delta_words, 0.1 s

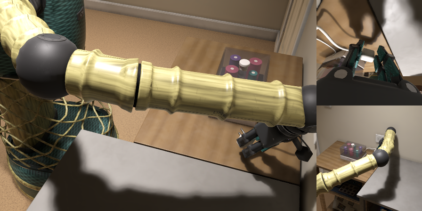R 245 632 552, -20 89 41, -91 -1 -42, 39. Camera 700, 1 68 74, 100 -2 0

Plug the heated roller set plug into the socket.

R left 2 up 5 tipaway 3 cw 10 tipleft 3 close 9
